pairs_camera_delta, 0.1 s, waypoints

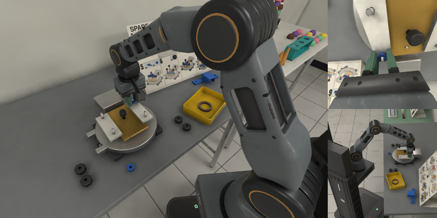R -119 -35 648, -2 69 72, -79 44 -44, 23. Base. Camera 529, 2 -70 -71

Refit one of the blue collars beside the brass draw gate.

position x=+0 y=+6 z=+6 grip=-23 | base forward=+0 left=+0 turn_left=+0.0
